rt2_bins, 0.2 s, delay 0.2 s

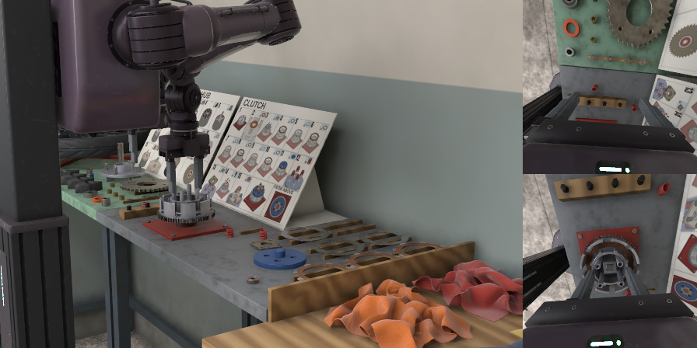R 286 106 102, 0 0 -100, 100 0 0, 56. L 322 336 134, 0 0 -100, 100 1 0, 110. Base. Camera -521 -1466 508, 53 82 -21, 84 -54 0

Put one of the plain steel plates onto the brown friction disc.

0 148 104 132 128 128 128 139 128 128 128 128 128 128 0 128 128 128
